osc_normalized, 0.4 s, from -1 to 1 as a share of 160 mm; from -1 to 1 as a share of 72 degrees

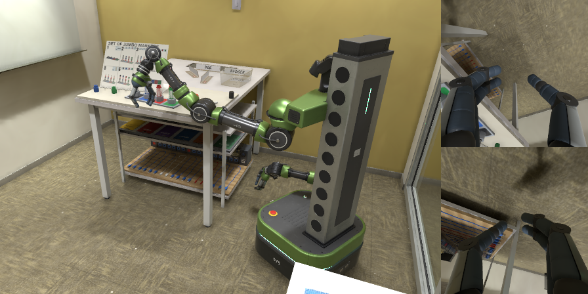R 486 -64 187, 38 22 -90, -82 54 -22, 24, tips 0 -21 145, 12 20 147, -12 20 147. L 593 639 866, 0 0 -100, 2 100 0, 44, tips 0 31 145, 12 -30 146, -12 -30 146. Base. Camera -882 1322 1437, 70 -55 -45, -61 -79 2

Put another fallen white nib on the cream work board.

[-0.060, -0.379, -0.457, -0.067, 0.152, -0.099, 0.62, 0.000, 0.000, 0.000, 0.000, 0.000, 0.000, 0.000, 0.000, 0.000, 0.000, 0.000, 0.000, 0.000, 0.000, 0.000, 0.31, 0.000, 0.000, 0.000, 0.000, 0.000, 0.000, 0.000, 0.000, 0.000, 0.000, 0.000, 0.000]
